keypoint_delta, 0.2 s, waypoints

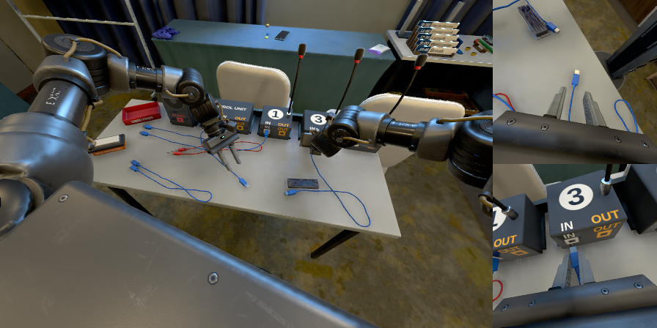R 255 554 502, 11 76 65, 98 1 -18, 15. L -46 539 387, 41 79 -45, -74 0 -67, 33. Base. Head 24 54. Camera 606, 0 81 58, 100 0 0

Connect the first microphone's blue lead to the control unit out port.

R500500503515499497487499502 L502503498500499500500499499 B500500500
